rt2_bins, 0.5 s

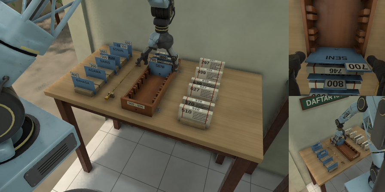R 773 -52 79, 0 1 -100, -14 99 1, 137, tips 0 -82 177, 30 112 167, 0 78 178, -30 110 168. Base. Camera -18 -456 613, 65 41 -64, 52 -85 -2

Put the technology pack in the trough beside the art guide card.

0 127 122 206 128 128 128 21 128 128 128 128 132 124 128 128 128 128 134 123 128 128 128
